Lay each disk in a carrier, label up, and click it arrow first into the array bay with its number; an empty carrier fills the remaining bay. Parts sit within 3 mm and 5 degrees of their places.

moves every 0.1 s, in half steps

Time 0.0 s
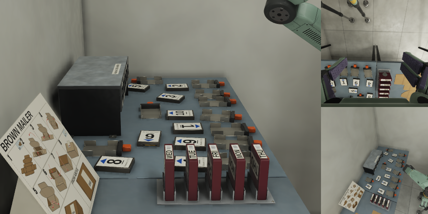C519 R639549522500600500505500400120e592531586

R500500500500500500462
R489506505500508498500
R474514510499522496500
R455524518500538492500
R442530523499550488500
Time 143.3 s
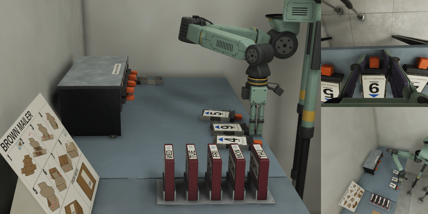C519 R579632593500600500499500400036e531564669

hold
hold
hold
hold
hold
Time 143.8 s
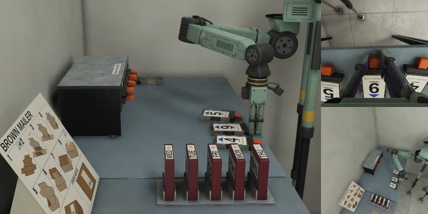C519 R579632593500600500499500400023e531564669

hold
hold
R500488500
R500468500
R491450509
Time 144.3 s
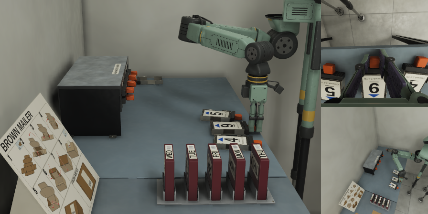C519 R579630593500600500499500400023e531563670

R480438525
R459438550
R441448576
R428462593
R423470596501498502500
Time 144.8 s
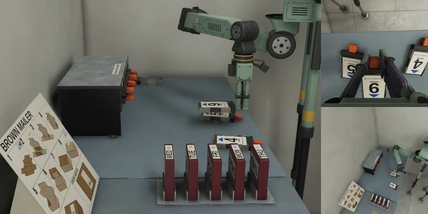C519 R565615612500600499499499400023e532558700

R420474599
R423478596504498503500
R417480598
R416482597502498503500
R414484596e552498594
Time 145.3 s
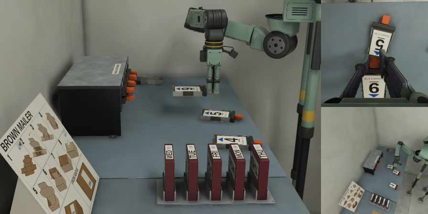C519 R545610635500600500501500400023e540562724

R414486591e556486584
R410486589502498503500e550494570
R410488584e542502555
R412490572e536480537
R418492555e525474520
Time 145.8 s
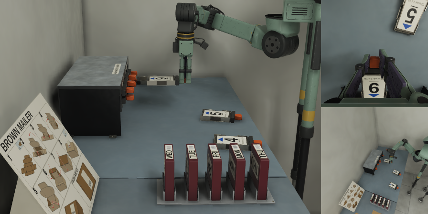C519 R521607658500600500502500400023e553560742

R431494532e506486503
R442498511e492496490
R457500501
R476498497
R490498499
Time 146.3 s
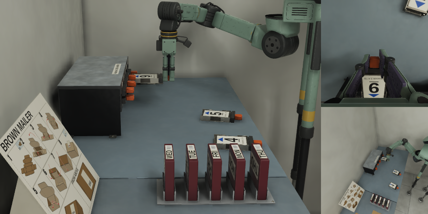C519 R508606663499600501502501400023e552558740

hold
hold
hold
R500498500499500503500
R497498499
R490498499
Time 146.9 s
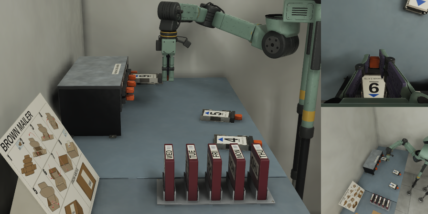C519 R507606662498600500502500400023e552559740

R480498497
R476498497
R472498499
R457500501
R438502500
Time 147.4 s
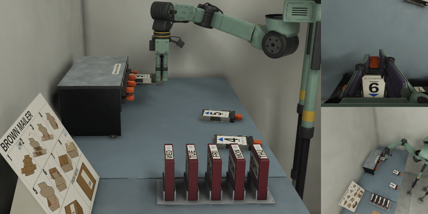C519 R500606662499600500502500400023e549559737

R427502500
R424502499
R421500498
R410500499
R419500499
